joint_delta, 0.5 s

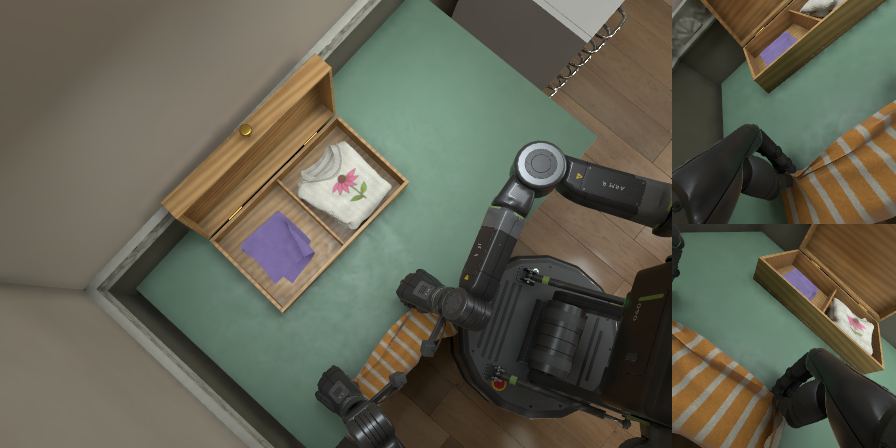R joints 87 4 -92 91 53 -90 104, 484 83 805, -14 11 -98, 95 -26 -16, 0, tips 18 37 123, 24 48 125, 6 42 124, -10 43 56, -22 42 51. L joints 76 56 -73 90 72 -63 13, 564 303 805, -16 6 -99, -93 34 17, 0, tips 10 -35 125, 23 -44 123, 6 -48 125, -10 -43 56, -22 -41 51. Torso joints 212. Base. Camera 639 171 2115, 5 -14 -99, -93 -36 0

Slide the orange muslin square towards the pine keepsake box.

R501506517412517532427500t502530485i494483491m499488492r500500500l500500500 L524408502375505481457501t510460480i495514493m498517489r500500500l501501501 B500500500
